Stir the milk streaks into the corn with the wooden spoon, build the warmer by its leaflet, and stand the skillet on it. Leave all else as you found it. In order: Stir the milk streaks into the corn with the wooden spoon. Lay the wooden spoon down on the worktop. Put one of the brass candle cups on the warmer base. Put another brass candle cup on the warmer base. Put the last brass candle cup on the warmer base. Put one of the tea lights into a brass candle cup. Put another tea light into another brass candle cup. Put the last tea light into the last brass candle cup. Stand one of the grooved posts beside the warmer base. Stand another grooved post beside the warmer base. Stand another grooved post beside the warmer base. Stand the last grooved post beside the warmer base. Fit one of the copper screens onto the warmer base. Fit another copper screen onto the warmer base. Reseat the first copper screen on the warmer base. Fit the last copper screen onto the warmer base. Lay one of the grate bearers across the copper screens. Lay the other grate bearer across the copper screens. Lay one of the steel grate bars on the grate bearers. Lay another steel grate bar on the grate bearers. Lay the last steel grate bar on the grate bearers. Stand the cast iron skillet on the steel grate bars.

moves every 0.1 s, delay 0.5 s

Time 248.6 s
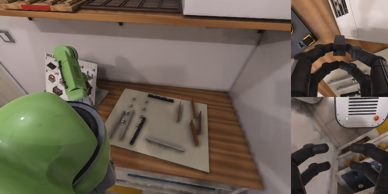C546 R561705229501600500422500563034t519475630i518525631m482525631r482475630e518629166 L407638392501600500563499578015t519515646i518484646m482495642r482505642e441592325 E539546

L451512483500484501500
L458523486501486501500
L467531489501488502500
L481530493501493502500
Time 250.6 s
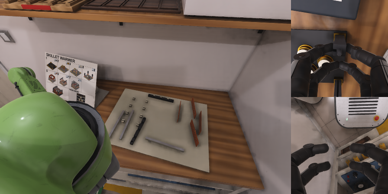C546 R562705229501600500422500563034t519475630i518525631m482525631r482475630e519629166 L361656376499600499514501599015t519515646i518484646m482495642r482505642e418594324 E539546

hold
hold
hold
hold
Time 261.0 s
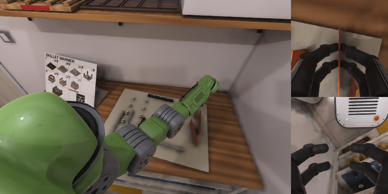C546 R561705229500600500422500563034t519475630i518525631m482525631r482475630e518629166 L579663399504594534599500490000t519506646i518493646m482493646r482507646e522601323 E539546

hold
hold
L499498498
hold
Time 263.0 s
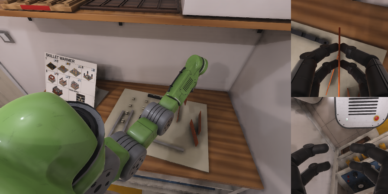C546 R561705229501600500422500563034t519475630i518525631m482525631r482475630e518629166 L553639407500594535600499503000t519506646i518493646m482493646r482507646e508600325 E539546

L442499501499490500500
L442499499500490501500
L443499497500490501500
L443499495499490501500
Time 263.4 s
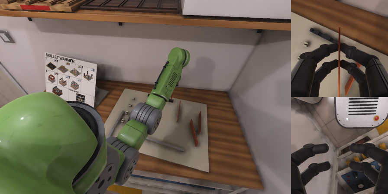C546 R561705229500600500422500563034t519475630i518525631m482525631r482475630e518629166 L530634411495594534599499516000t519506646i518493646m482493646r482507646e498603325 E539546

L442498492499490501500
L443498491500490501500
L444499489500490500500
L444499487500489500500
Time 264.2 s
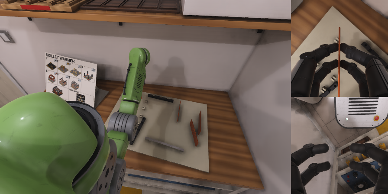C546 R561705229501600500422500563034t519475630i518525631m482525631r482475630e518629166 L481635409486594531590499543000t519506646i518493646m482493646r482507646e478609319 E539546

L448498478499489500500
L448499477499489501500
L449499476500489501500
L450499474500489501500
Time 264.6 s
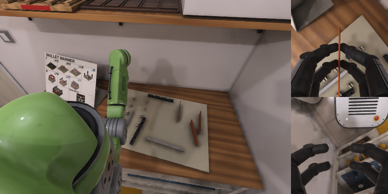C546 R561705229501600500422500563034t519475630i518525631m482525631r482475630e518629166 L456635402481594528582499557000t519506646i518493646m482493646r482507646e469610315 E539546

L452498473500489501500
L453498472499488500500t500489495m500516492r500484492
L454499470499488500500
L455499469500489501500
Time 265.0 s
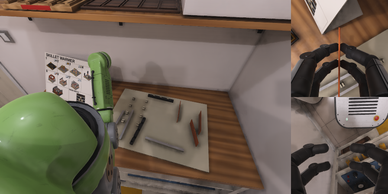C546 R561705229501600500422500563034t519475630i518525631m482525631r482475630e518629166 L434635393477594525572499569000t519506646i518493646m482493646r482507646e462611310 E539546

L457499467500489501500
L459498466499489500500
L460498465499489500500
L461498464500489501500
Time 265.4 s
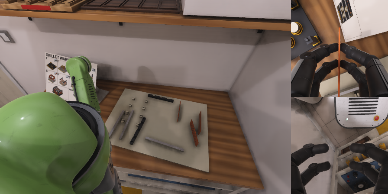C546 R561705229501600500422500563034t519475630i518525631m482525631r482475630e518629166 L412635382473594520559499581000t519506646i518493646m482493646r482507646e456612306 E539546

L462499462500489501500
L464499460500488500500
L466499459499488500500
L468498459499489501500
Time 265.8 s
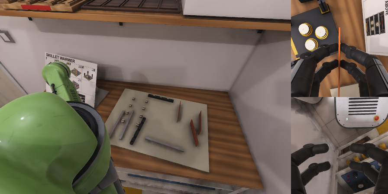C546 R561705229501600500422500563034t519475630i518525631m482525631r482475630e519629166 L393635367470594515545500589000t519506646i518493646m482493646r482507646e450612302 E539546

L474500464500491501500
L481505471500493500500
L490516483499496500500
L497525494
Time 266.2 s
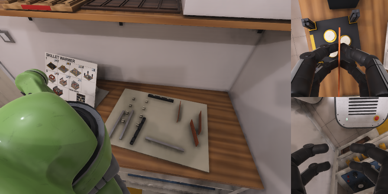C546 R561705229501600500422500563034t519475630i518525631m482525631r482475630e519629166 L377635351468594511529499596000t519506646i518493646m482493646r482507646e445612297 E539546

L501527499
L502522500
L502512500
hold
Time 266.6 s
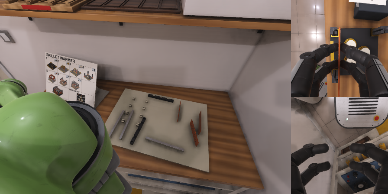C546 R562705229501600500422500563034t519475630i518525631m482525631r482475630e519629167 L366637337467594507517499599000t519506646i518493646m482493646r482507646e443614293 E539546

hold
hold
hold
hold
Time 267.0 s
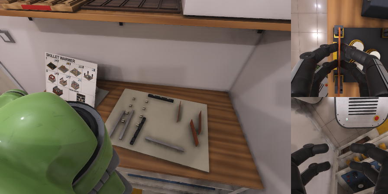C546 R561704229501600500422500563034t519475630i518525631m482525631r482475630e519629166 L365648336467594505517500599000t519506646i518493646m482493646r482507646e445619291 E539546

L502499500
L503499500
hold
hold
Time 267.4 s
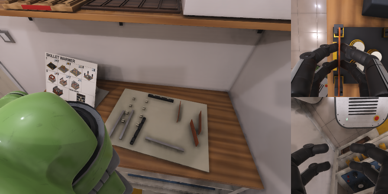C546 R561705229501600500422500563034t519475630i518525631m482525631r482475630e519629167 L365648336466594506517500599000t519506646i518493646m482493646r482507646e445619292 E539546

hold
L502499498501499500500
L503499497
L502501498500499500500
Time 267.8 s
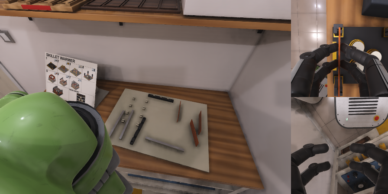C546 R562705229501600500422500563034t519475630i518525631m482525631r482475630e519629166 L366648336467594506517500599000t519506646i518493646m482493646r482507646e445619292 E539546

L502503499
L501505499
L501505499
L501503500
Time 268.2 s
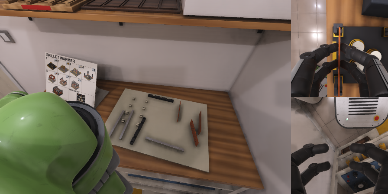C546 R562705229501600500422500563034t519475630i518525631m482525631r482475630e519629166 L366648336466594506516499599000t519506646i518493646m482493646r482507646e445619291 E539546

L502500500
hold
hold
L501508499
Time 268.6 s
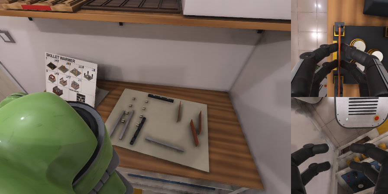C546 R561705229501600500422500563034t519475630i518525631m482525631r482475630e519629167 L366650335466594506515500599000t519506646i518493646m482493646r482507646e446620291 E539546

L501517499
L501520500
L501518500
L502516500
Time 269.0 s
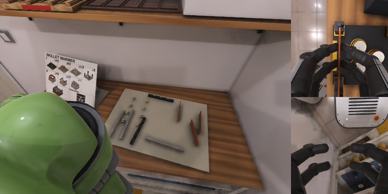C546 R562705229501600500422500563034t519475630i518525631m482525631r482475630e519629167 L366651336466594506516500599000t519506646i518493646m482493646r482507646e446621291 E539546

L502512499
L502506499
hold
hold
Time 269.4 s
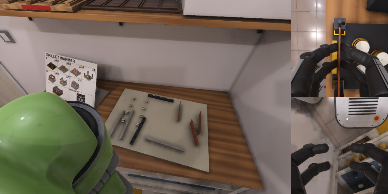C546 R561705229501600500422500563034t519475630i518525631m482525631r482475630e519629167 L366658336467594505515500599000t519506646i518493646m482493646r482507646e447624290 E539546

hold
Lt500494498i500509497m500508497r500492497
Lt500501500i500501500m500501500r500499500
Li500499500m500499500r500501500
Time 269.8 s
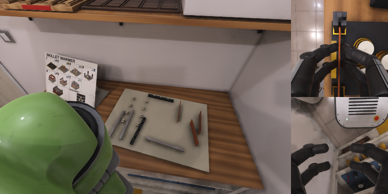C546 R562705229501600500422500563034t519475630i518525631m482525631r482475630e519629167 L366662336466594506515500599000t519506647i518493646m482494646r482507646e448625290 E539546

Lt500501500i500499500m500499500r500501500
L502501500t500502499i500498499m500498499r500502499
Lt500503499i500497499m500497499r500502499
Lt500505500i500495499m500494500r500506500
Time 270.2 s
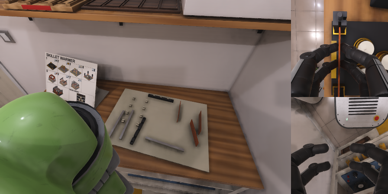C546 R561705229501600500422500563034t519475630i518525631m482525631r482475630e519629167 L366662336466594506515500599000t519507647i518492647m482493646r482507646e448625290 E539546

Li500496500m500495500r500504501
hold
hold
hold
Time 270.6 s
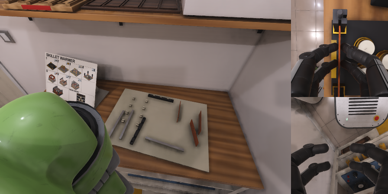C546 R561705229501600500422500563034t519475630i518525631m482525631r482475630e519629167 L366663336467594506515500599003t519509647i518490647m482491646r482510646e448625289 E539546

hold
L501486500
L501471500
L503462503500501500500
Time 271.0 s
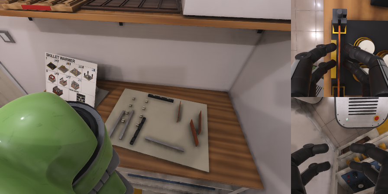C546 R561705229501600500422500563034t519475630i518525631m482525631r482475630e519629167 L366662336467594506515500599011t519514647i518486646m482486646r482514646e448625289 E539546

L506460509500502499500
L512467522500505498500
L518477534500508498500
L525488543500510498500
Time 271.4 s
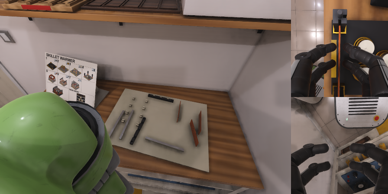C546 R561705229501600500422500563034t519475630i518525631m482525631r482475630e519629166 L366658336466594506515500599011t519514647i518486646m482486646r482514646e447623290 E539546

L529495546500511498500
L532498545499512497500
L534498543500512497500
L537499541500512498500
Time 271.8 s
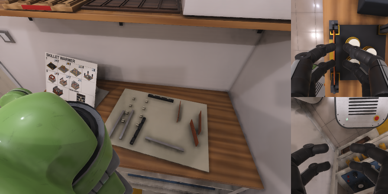C546 R561705230501600500422500563034t519475630i518525631m482525631r482475630e519629167 L370644343468594508521499598011t519514647i518486646m482486646r482514646e444616295 E539546

L539499540500511498500
L540499538500511497500
L542499536500511497500
L544499534500512498500
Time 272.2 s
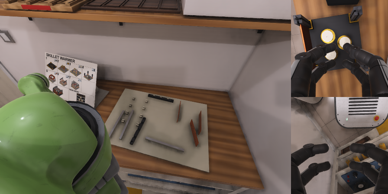C546 R561705229501600500422500563034t519475630i518525631m482525631r482475630e519629166 L382642362473596511537500593011t519514647i518486646m482486646r482514646e446613303 E539546

L545499532499512498500
L547499530499511498500
L548498528500511498500
L549499525500511498500
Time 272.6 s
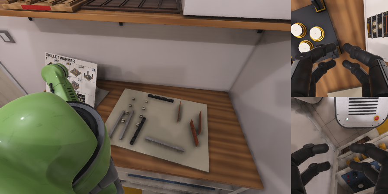C546 R561705229501600500422500563034t519475630i518525631m482525631r482475630e519629166 L399642379478597514552499586011t519514647i518486646m482486646r482514646e450611311 E539546

L549499522499511498500
L551498520499511498500
L552498519499510498500
L553499516499510498500
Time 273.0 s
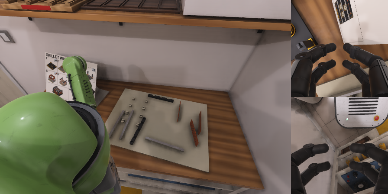C546 R561705229501600500422500563034t519475630i518525631m482525631r482475630e518629166 L419642394483597516565499576011t519514647i518486646m482486646r482514646e456609318 E539546

L554498514499511498500
L554499511499511498500
L554499508499511498500
L555499506498510499500
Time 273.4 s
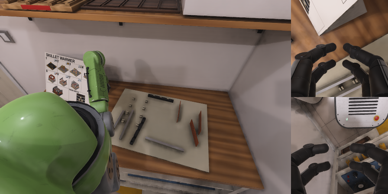C546 R561705229501600500422500563034t519475630i518525631m482525631r482475630e518629166 L441642404488598516577499564011t519514647i518486646m482486646r482514646e463606323 E539546

L555498504498510499500
L555499501499510499500
L556498499499511499500
L555498496498511499500
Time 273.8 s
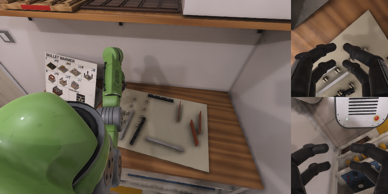C546 R561705229501600500422500563034t519475630i518525631m482525631r482475630e518629166 L464642410493599515586498551011t519514647i518486646m482486646r482514646e471604328 E539546

L555498494498510498500
L555499492499510498500
L554499490499510499500
L554499487498510500500
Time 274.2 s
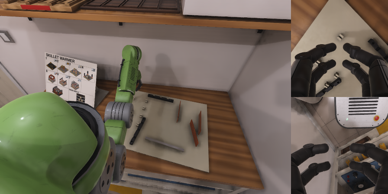C546 R561705229501600500422500563034t519475630i518525631m482525631r482475630e518629166 L488642412496599513593499537011t519514647i518486646m482486646r482514646e481601331 E539546

L554498485498510499500
L553498483498510499500
L552499481498510499500
L551499478498510500500
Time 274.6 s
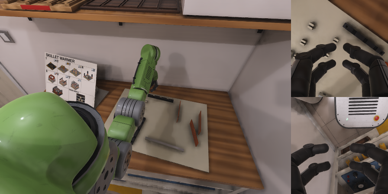C546 R561705229501600500422500563034t519475630i518525631m482525631r482475630e518629166 L512642409499599510598499522011t519514647i518486646m482486646r482514646e492599332 E539546

L550499476499510500500
L549499474499509500500
L548500472498509499500
L547502471498510499500
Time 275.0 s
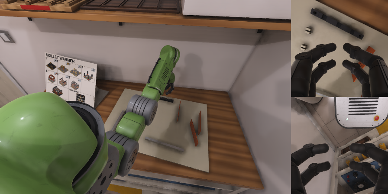C546 R561705229501600500422500563034t519475630i518525631m482525631r482475630e518629166 L535641403500600507600499507011t519514647i518486646m482486646r482514646e503595331 E539546

L544508470498510500500
L541516469499509500500
L537522470499508500500
L529523476499506500500
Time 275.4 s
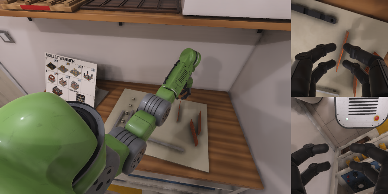C546 R561705229501600500422500563034t519475630i518525631m482525631r482475630e518629166 L557642393500600504600500493011t519514647i518486646m482486646r482514646e514592328 E539546

L520520483499504499500
L509512491500502499500
L501503497500501499500
hold
